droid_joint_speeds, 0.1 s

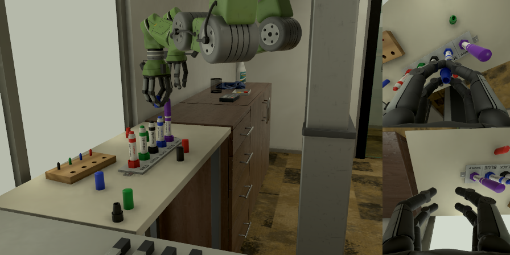R joints 26 -21 87 50 114 155 -2, 442 -372 205, 0 0 -100, 0 100 0, 35, tips 18 -26 147, 18 26 146, -18 26 146, -18 -26 146. L joints -46 10 75 15 44 -125 149, 435 -164 172, 0 1 -100, -51 -86 0, 0, tips 19 5 146, 18 -6 146, -18 -6 146, -18 5 146. Torso joints 787. Base. Camera -81 947 398, 32 -91 -25, -94 -33 -2

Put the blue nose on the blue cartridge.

[0.00, 0.00, -0.01, 0.00, 0.01, -0.01, 0.00, 0.72, 0.000, 0.000, 0.000, 0.000, 0.000, 0.000, 0.000, 0.000, 0.000, 0.000, 0.000, 0.000, -0.06, 0.07, -0.23, 0.01, -0.13, 0.21, -0.02, 1.00, 0.000, 0.000, 0.000, 0.000, 0.000, 0.000, 0.000, 0.000, 0.000, 0.000, 0.000, 0.000, 0.001, 0.000, 0.000, 0.00]
